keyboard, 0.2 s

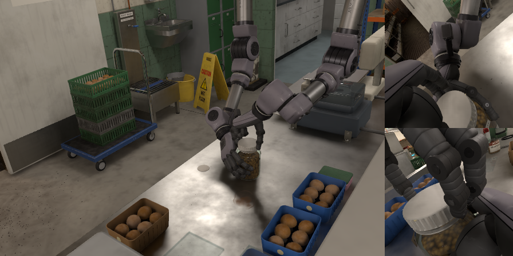R 151 648 1017, 74 55 -39, -47 0 -88, 63, tips 15 7 124, 24 83 125, 5 88 125, -15 90 122, -36 85 109. L 140 570 1023, 0 100 0, 72 0 -69, 60, tips 16 -11 125, 24 -86 125, 5 -85 126, -12 -43 56, -28 -40 51. Base. Camera 697, -3 44 90, 100 8 0

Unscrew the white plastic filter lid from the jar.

R> x15 ring 0 -1 0 little 0 -2 0 L> a1 q21 x15 thumb -1 -6 -4 index -1 5 -1 middle 0 3 -2 little 0 -1 -1
